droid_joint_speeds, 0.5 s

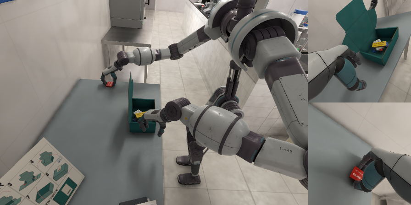R joints 42 35 -39 80 28 -57 30, 786 -285 800, 0 0 -100, 100 0 0, 45, tips 22 25 153, 29 91 155, 6 90 154. L joints -8 73 -10 134 48 -47 19, 423 307 924, 0 0 -100, -86 51 0, 62, tips 21 -17 154, 30 -99 155, 5 -99 155. Torso joints 558. Base. Camera 457 884 1575, -4 -78 -63, -100 -2 8

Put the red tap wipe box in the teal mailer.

[0.03, 0.04, -0.01, 0.08, 0.04, -0.08, 0.03, 0.74, -0.001, 0.002, 0.001, 0.000, 0.000, 0.000, 0.000, 0.000, 0.000, -0.01, 0.00, 0.00, 0.00, 0.00, 0.00, 0.00, 0.47, 0.000, 0.000, 0.000, 0.000, 0.000, 0.000, 0.000, 0.000, 0.000, 0.002, 0.000, 0.000, 0.000]
